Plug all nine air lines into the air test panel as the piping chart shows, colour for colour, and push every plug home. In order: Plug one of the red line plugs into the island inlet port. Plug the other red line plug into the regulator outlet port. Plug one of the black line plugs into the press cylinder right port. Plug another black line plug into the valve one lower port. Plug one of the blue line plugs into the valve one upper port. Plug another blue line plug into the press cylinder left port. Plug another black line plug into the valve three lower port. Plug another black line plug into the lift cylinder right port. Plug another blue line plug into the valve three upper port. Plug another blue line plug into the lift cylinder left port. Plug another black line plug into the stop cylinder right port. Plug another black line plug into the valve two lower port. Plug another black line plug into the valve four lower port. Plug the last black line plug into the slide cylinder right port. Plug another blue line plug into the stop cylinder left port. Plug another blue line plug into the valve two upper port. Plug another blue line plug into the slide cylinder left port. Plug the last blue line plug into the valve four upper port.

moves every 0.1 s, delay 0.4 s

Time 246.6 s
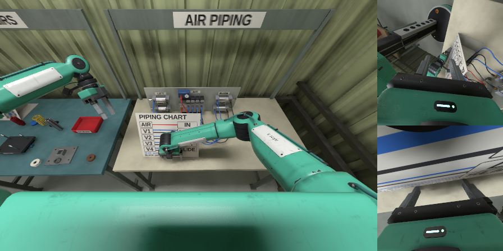C553 R474693331500600505600500499110e560602324 L411611346534583456501547588050e352560286 E500553

hold
R501499498
R501499497
R501499495
R501499493
R501499492
R501499492
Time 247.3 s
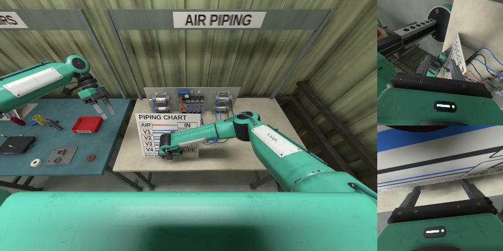C553 R474693330500600505600500499110e560602324 L411611346534583456501547588050e352560286 E500553

R501499492
R501499492
R501499494
R501499496
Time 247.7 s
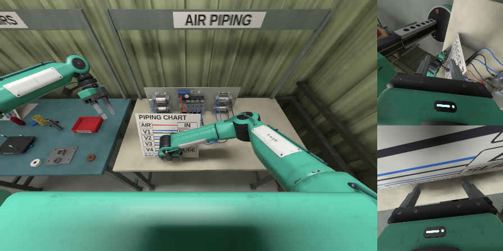C553 R474693328500600505600500499110e560602324 L411611346534583456501547588050e352560286 E500553

R501499497
hold
hold
hold
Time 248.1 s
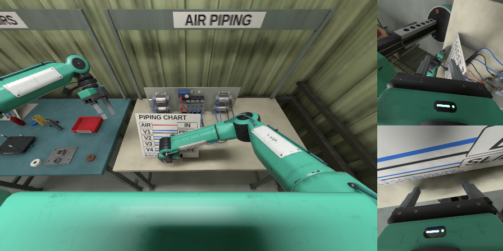C553 R474693325500600505600500499110e561603323 L411611346534583456501547588050e352560286 E500553

R507496496
R516491491
R529485487
R539481484e539492502
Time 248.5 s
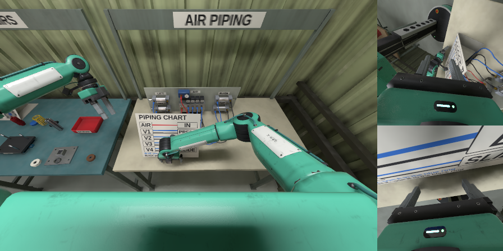C553 R474693325500600505600500499110e561603323 L411611346534583456501547588050e352560286 E500553

R548480486e547489501
R552481489
R553481492
R553482494
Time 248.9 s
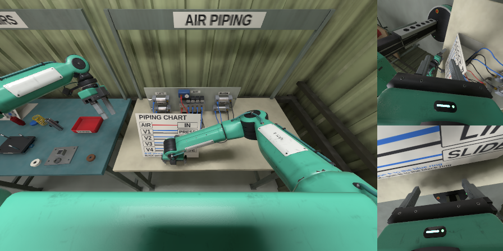C553 R483689321500600506600500499110e568601324 L411611346534583456501547588050e353560286 E500553

R554482495
R555482494
R555481495
R554480497
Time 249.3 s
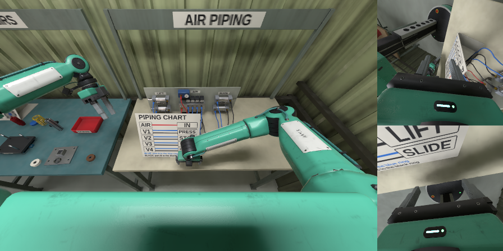C553 R507679316500600506600500499110e594592323 L411611346534583456501547588050e352560286 E500553

R552478499
R551476501
R552475503
R551475504499500500500
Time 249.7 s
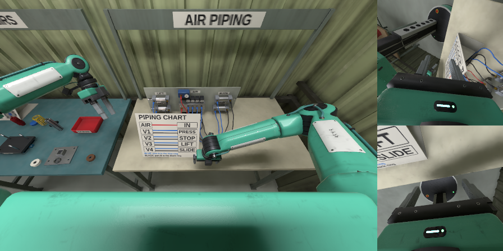C553 R527672315500600506600500499110e611585318 L411611346534583456501547588050e352560286 E500553

R550474503
R550474503e537473457
R551474504e535474453
R550475504
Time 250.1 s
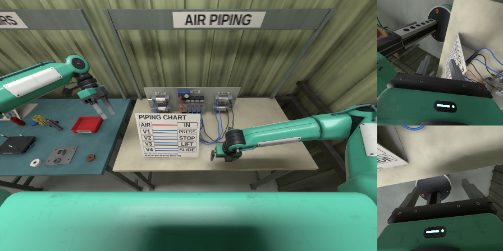C553 R550662316500600506600500500110e633574305 L411611346534583456501547588050e352560286 E500553

R543478503
R536482502
R523488502 L500499499
R511494501
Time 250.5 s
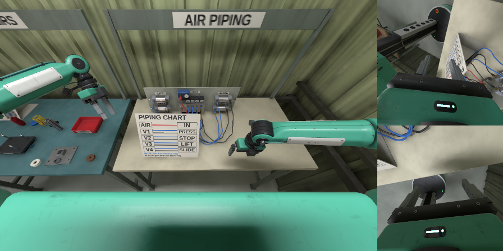C553 R571651318499600505600501500110e650563285 L411611346534583456501547588050e352560286 E500553

R504498500
hold
hold
hold
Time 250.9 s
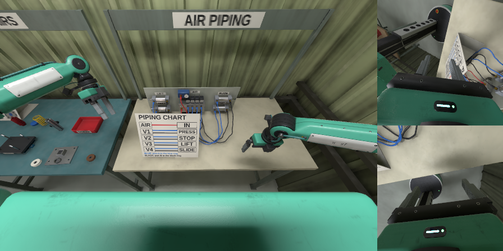C553 R584645319500600505600500500110e657559269 L411611346534583456500547588050e351560286 E500553

hold
hold
R500499499
hold
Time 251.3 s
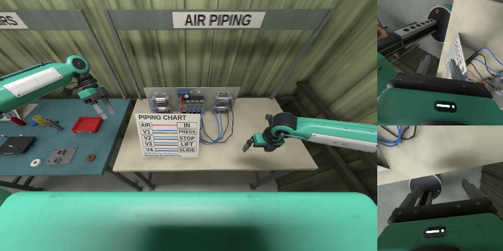C553 R585645319500600505600500499110e658558267 L411611346534583456501547588050e352560286 E500553

hold
hold
hold
hold
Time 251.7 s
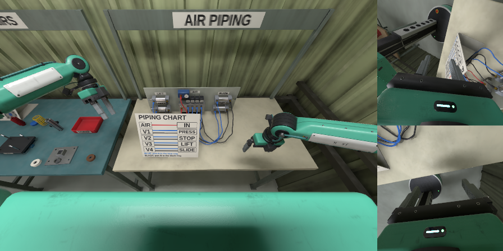C553 R585645319500600505600500500110e658558267 L411611346534583456500547588050e352560286 E500553

hold
hold
hold
hold
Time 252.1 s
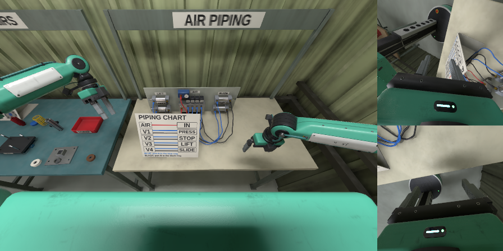C553 R585645319500600505600500500110e658558267 L411611346534583456500547588050e352560286 E500553

done
